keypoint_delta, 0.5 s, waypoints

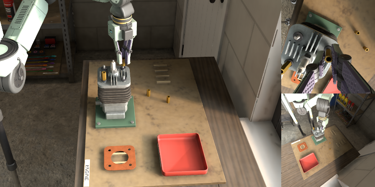R -51 762 1108, 0 100 -1, 87 1 50, 12. Base. Camera 1005, 1 64 77, 100 -2 0

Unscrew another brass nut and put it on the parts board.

R556476527509501518493501480 B500500500
